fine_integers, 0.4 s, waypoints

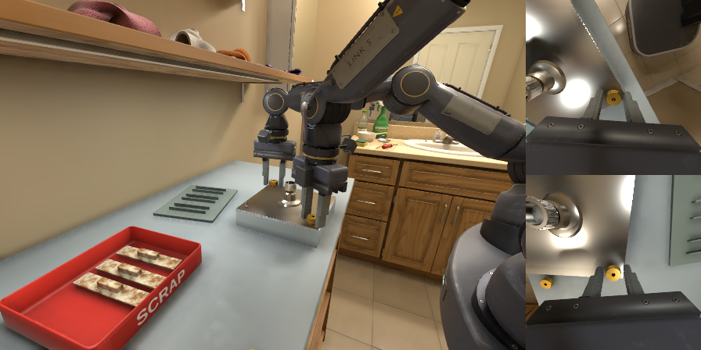R 609 73 60, 0 0 -100, 90 43 0, 34. L 411 180 60, 0 0 -100, -95 31 0, 35. Base. Camera 185 593 301, 63 -71 -31, -74 -68 3
60883,7324,5971,-16796,-26531,47,3415,41061,18012,6035,-18432,25408,-39,3456,0,0,0

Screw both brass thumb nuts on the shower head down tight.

60889,7341,5922,-2455,-31297,82,1915,41078,17985,5977,-28199,13841,-9,1956,0,5,0
